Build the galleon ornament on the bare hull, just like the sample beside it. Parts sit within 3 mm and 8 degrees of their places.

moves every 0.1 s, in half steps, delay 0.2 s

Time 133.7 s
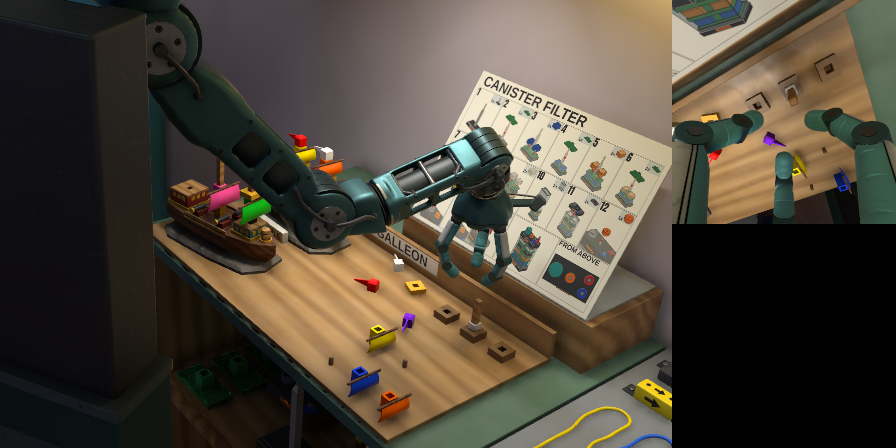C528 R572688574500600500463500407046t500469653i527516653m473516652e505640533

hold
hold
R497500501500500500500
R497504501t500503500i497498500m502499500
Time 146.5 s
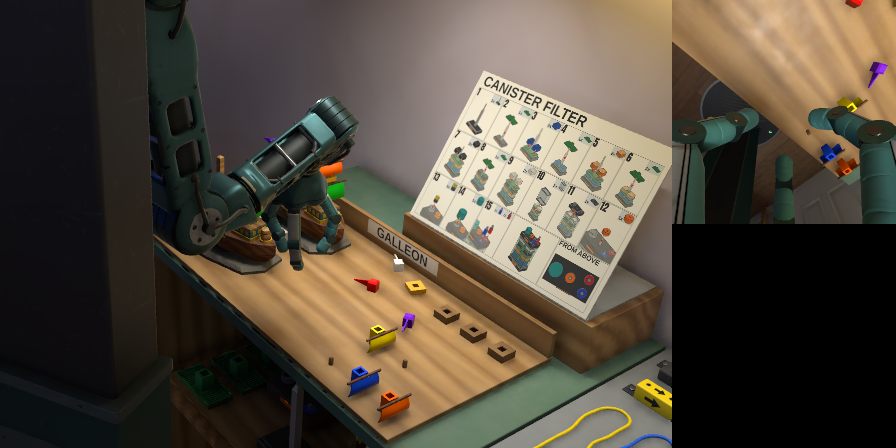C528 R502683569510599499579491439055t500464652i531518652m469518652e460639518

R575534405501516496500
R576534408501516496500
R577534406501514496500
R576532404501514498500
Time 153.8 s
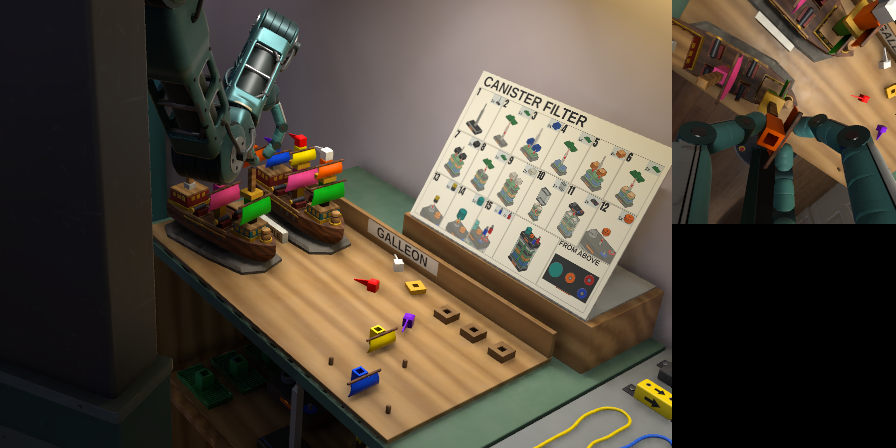C528 R477663624510599505575496434027t500472652i515509652m484509651e465629551

R500532500i495492497m501494499
R500544500i495492497m501493499
R500550500i495492496m501493498
R500546500i495492496m501493498
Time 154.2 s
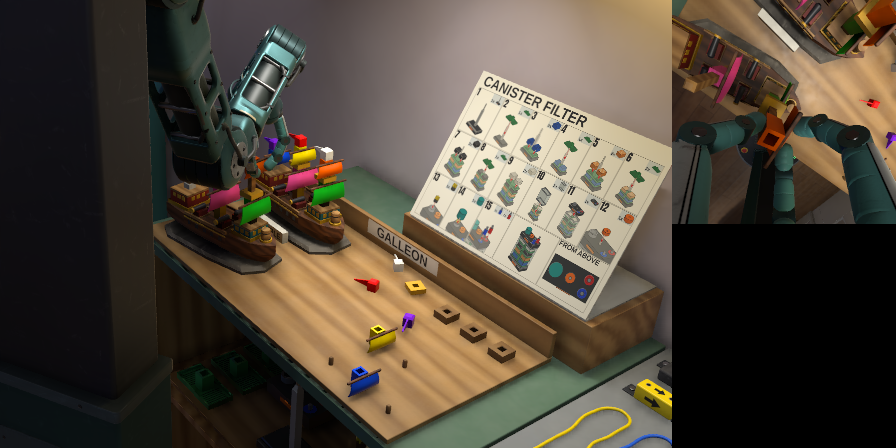C528 R477669624508600506576498435027t500472652i516509652m483510651e465630549

R500528500i495492496m501493498
Ri496492497m501493499
Ri496492497m501494499
Ri496492497m501494499
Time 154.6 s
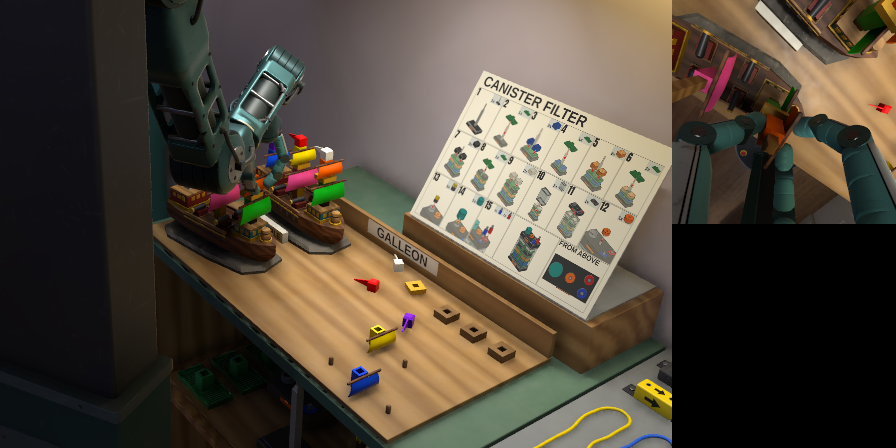C528 R477676624508599506576498435027t500472652i515509652m484509651e465631548

Rt500509497i496494498m501495499
Rt500503499i499498499m500498499
Rt500499500i501500500m499500500
Rt500499500i501501500m499501500
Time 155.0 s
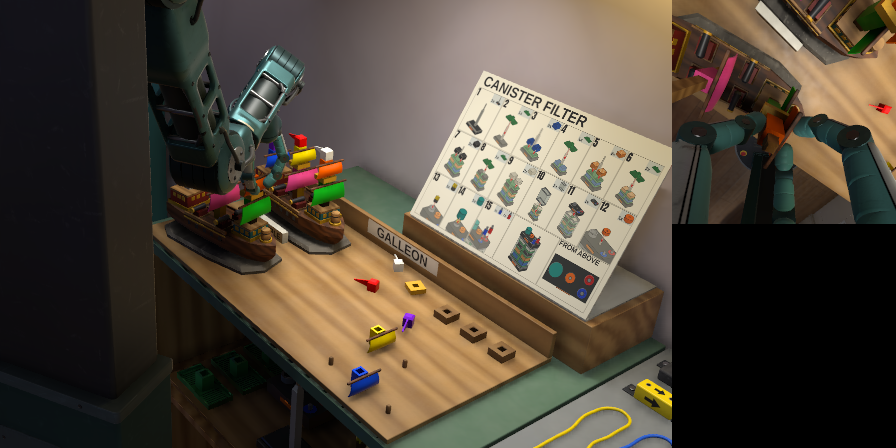C528 R477676624508599506576498435027t500472652i516509652m484509652e465631548

Rt500498500i502501500m498501500
Rt500498500i502501500m497502500
Rt500495499i507504500m493504500
Rt500492500i512507501m489506501
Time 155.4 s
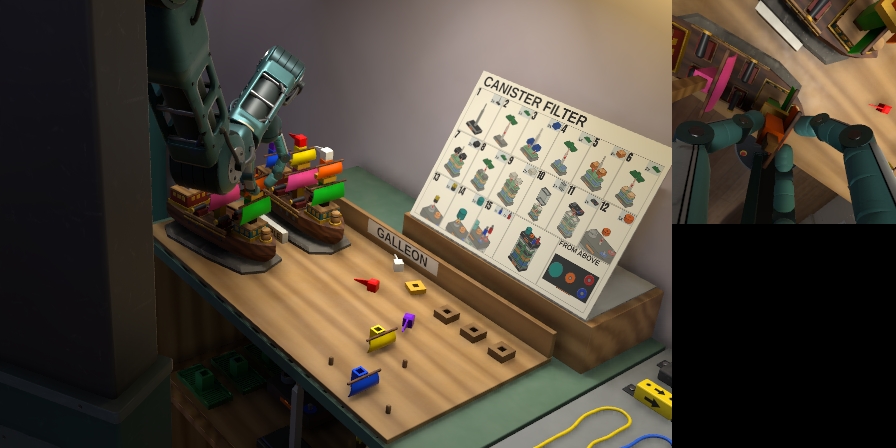C528 R477676624508599506576498435032t500469653i517510652m482511651e465631547

Rt500495500
Rt500499500m493504501
R500496500t500503500
R500476500
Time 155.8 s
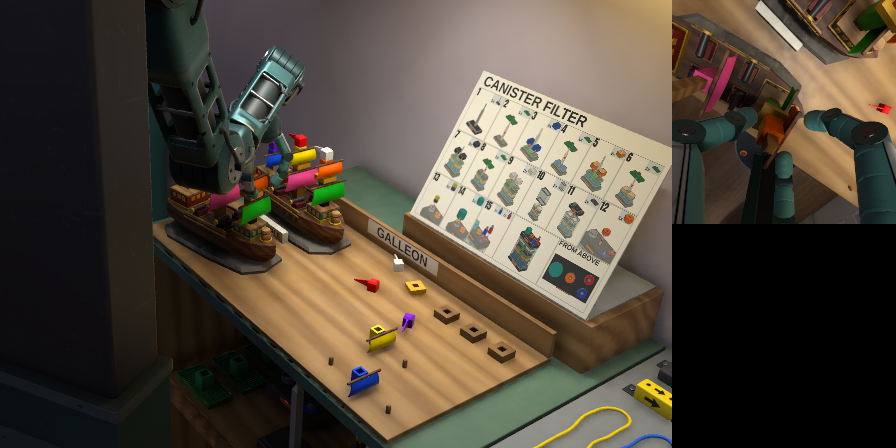C528 R477676624508599506576498435051t500462653i528516653m473516652e465631547

R501452498500502500500
R507428486499506502500
R518422466499514502500
R535456436501526503500
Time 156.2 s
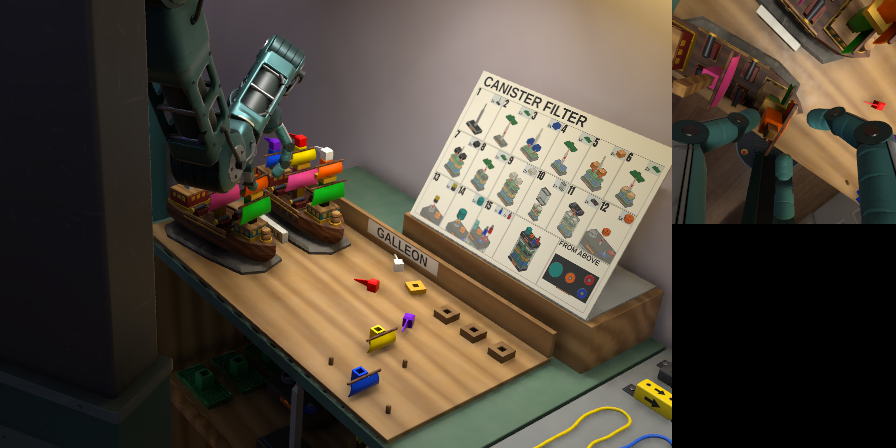C528 R477670623508599506576498435052t500465652i529517653m470517652e465631548

R549502407501536504500
R556536393500542506500
R557544391501542504500
R556548393499542504500
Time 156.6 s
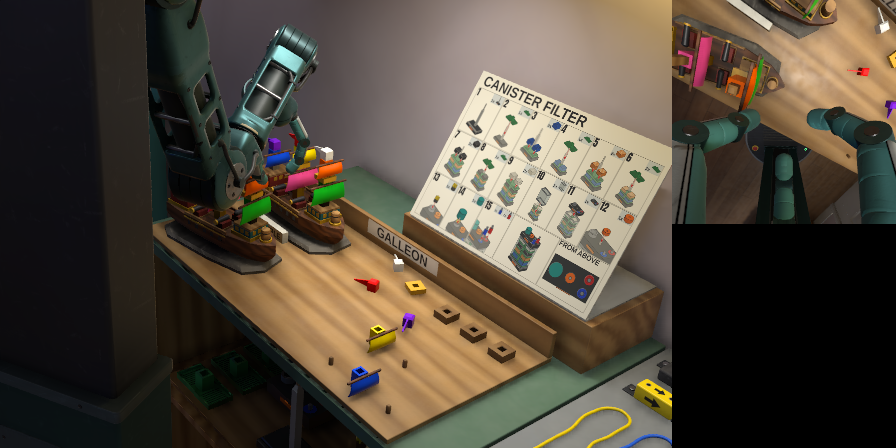C528 R485663609506600506562501421052t500466652i529517653m470517652e466633541

R555548396499542504500
R555546396499542504500
R553546396499542504500
R556546394497542503500
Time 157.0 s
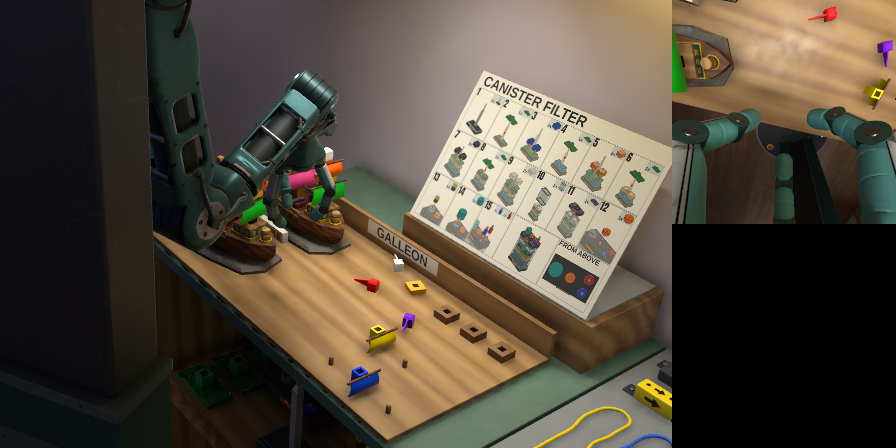C528 R497673587504600505535503406052t500466652i529517653m470517652e461638523

R556548394497542501500
R556548394497542501500
R555548396497542501500
R557546397497542503500
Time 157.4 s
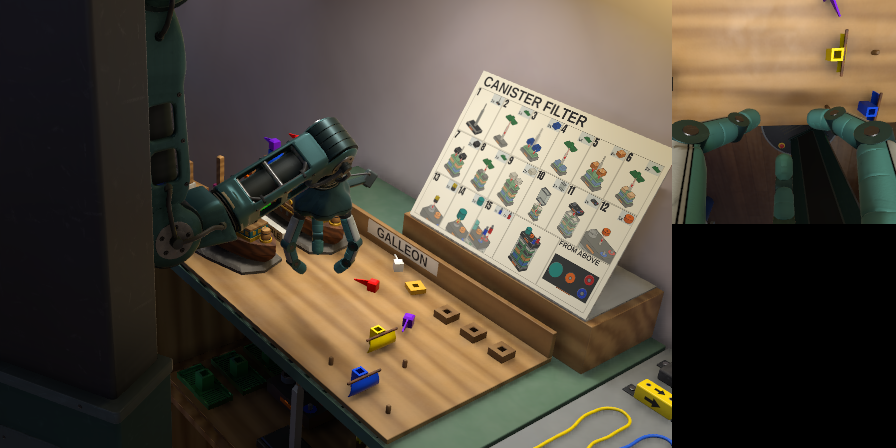C528 R509684563502600503502503400052t500466652i529517653m470517652e452640512

R557546397497542503500
R554546398497540503500
R549546407496536501500
R535548436496526499500
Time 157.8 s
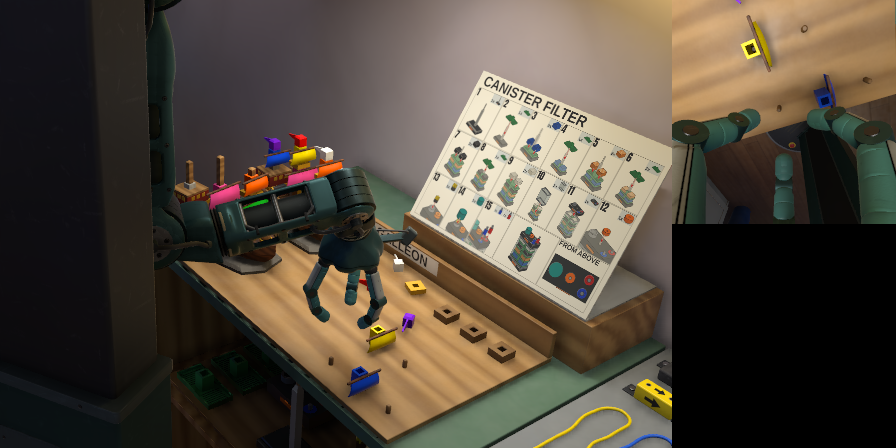C528 R519692544500600502476502403052t500466652i529517653m470517652e450640512

R520546467
R508532490498504499500
hold
hold
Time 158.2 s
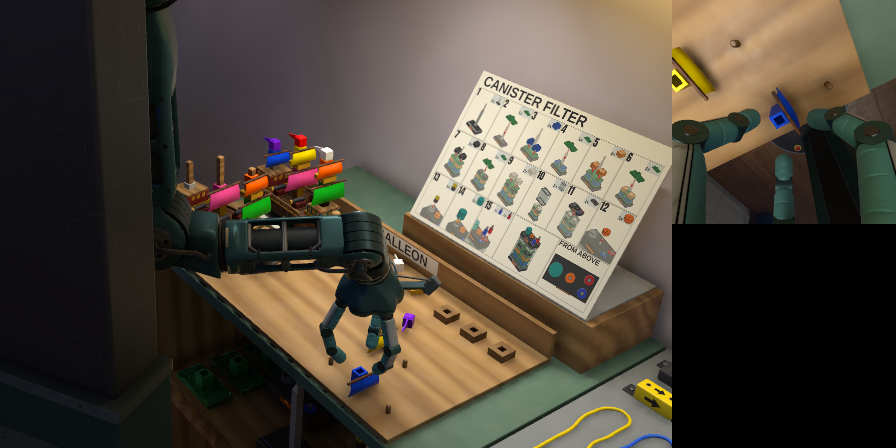C528 R525701533500600501462501408052t500466652i529517653m470517652e452640512

hold
R500486500500508500500t500503500i497498500m502499500
R500478500498516499500t500505500i495497500m504497500
R499492502498514499500t500505500
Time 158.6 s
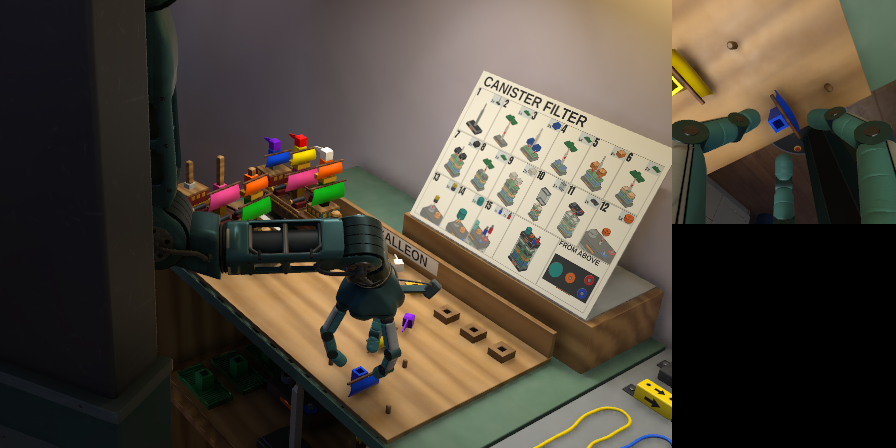C528 R525701533500600500459500409051t500466652i529517653m470517652e452640512

R499516502500508500500t500505500i495497500m504497500
R500520500t500501500i498499500m501499500
Rt500504499i494497498m505497498
Rt500502500i499499500m502499500
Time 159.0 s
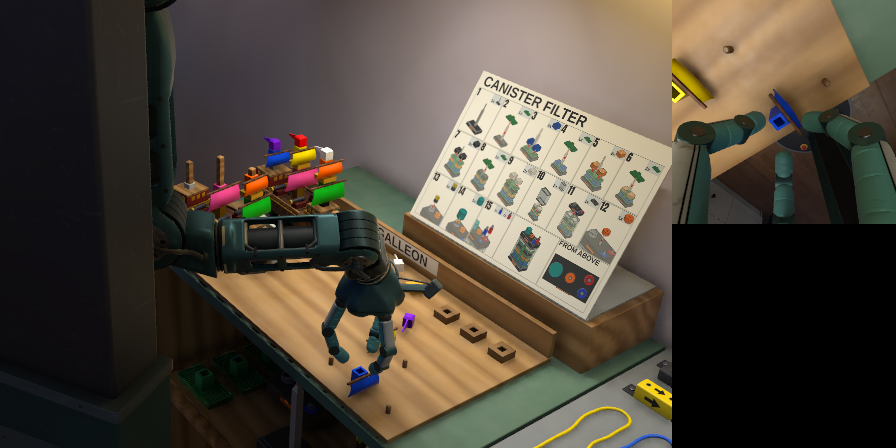C528 R525702533500600500453500412040t500472652i523514653m475514652e451640512

Rt500503499i496498498m503498499
R500496500499500497500t500505498i494496497m506497498
R497486501500492489500t500500501i501501500m500500501
R496478501501486479500t500499501
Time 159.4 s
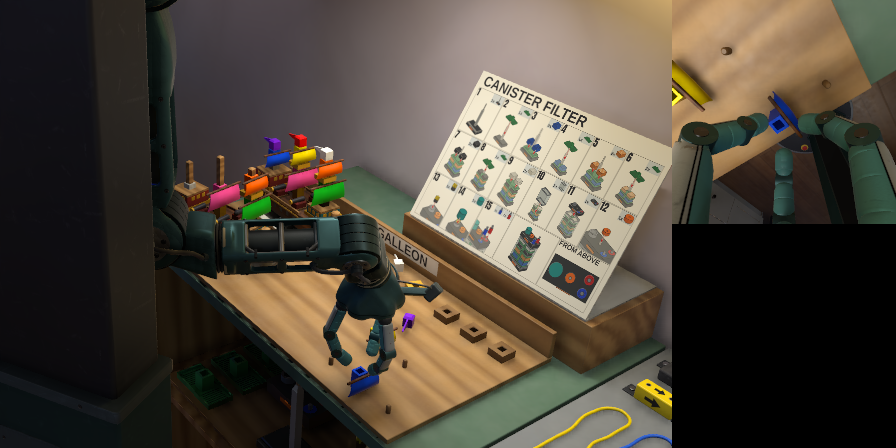C528 R525702533501600500453500412032t500475651i519511651m479512651e451640512

R496494499503486480500
R498516499501490485500
R500520500500494494500
hold
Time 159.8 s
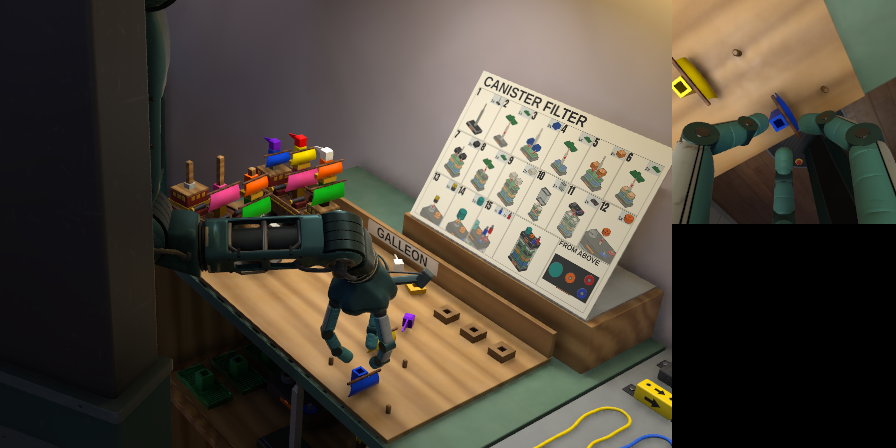C528 R525700533512599501460506408034t500474652i522513652m478513653e446639512

hold
hold
R501486498509498505500
R501478498519498513500
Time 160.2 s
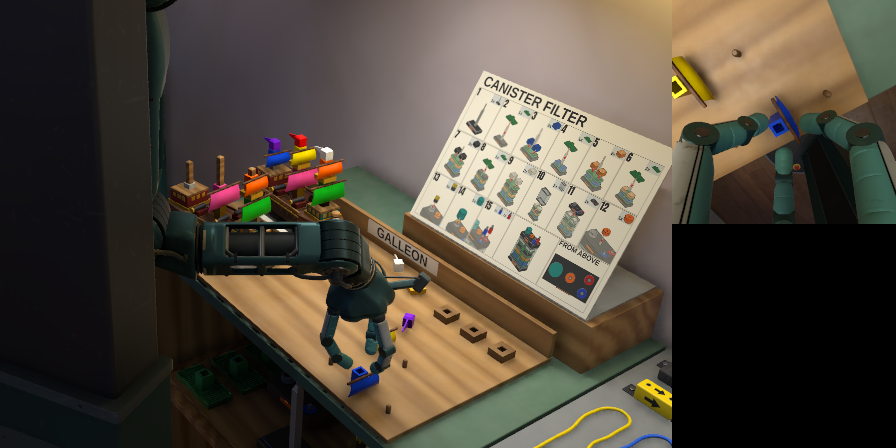C528 R525702533514599501462506408035t500474652i522513652m478513653e445639512

R503492497519498513500
R503516499512498508500
R501518498505500504500
R500508500
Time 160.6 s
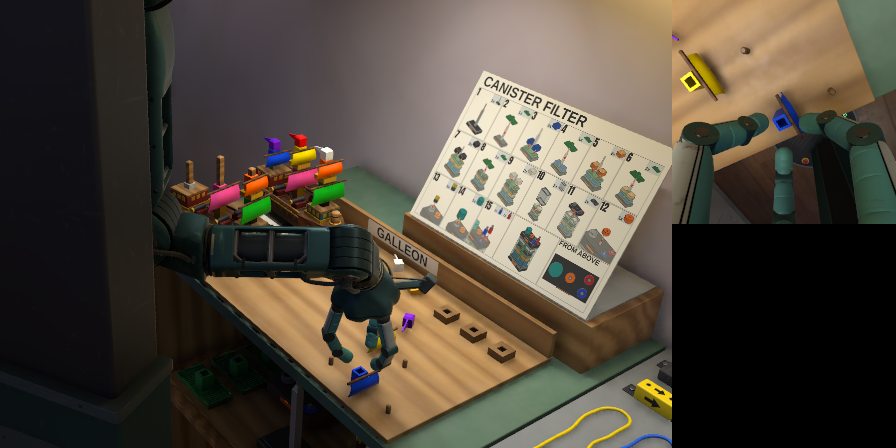C528 R525701533506599512463514408035t500474652i522513652m478513653e449639512

hold
hold
R500496500497484497500t500497500i503502501m498501500
R501494498494466494500t500491500i508504501m493504500
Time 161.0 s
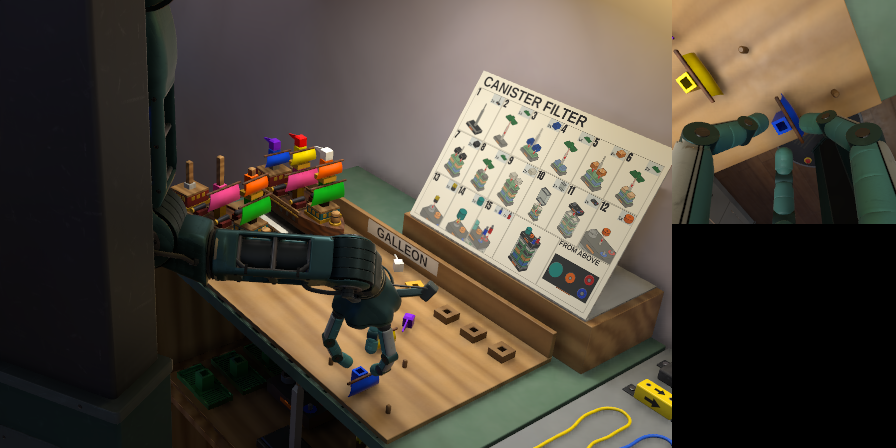C528 R525702533506599513463514408035t500474652i522513652m478513653e450640512

R503492499491446490500t500491500i508505500m492505500
R501490498487432489500
R500486500485422488500
R500486500483420488500t500499500
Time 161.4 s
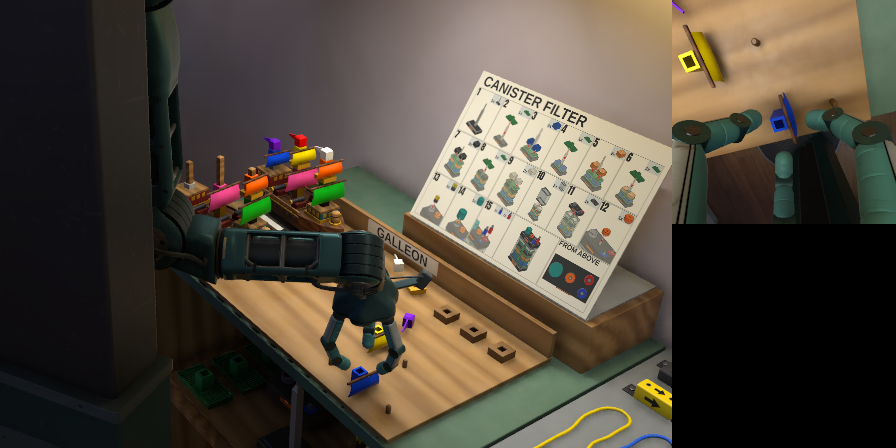C528 R525700532508599509496509400052t500465652i529517652m471517653e454640512

R501488498482422490500
R503492499484428492500
R501510498489448496500
R500528500492468497500
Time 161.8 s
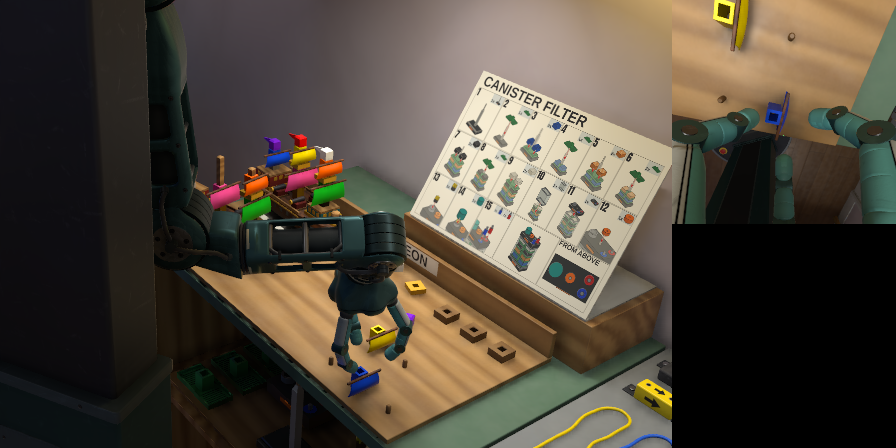C528 R526698532513599503549496413054t500465652i531518652m469518653e461639512

R500526500
hold
hold
hold
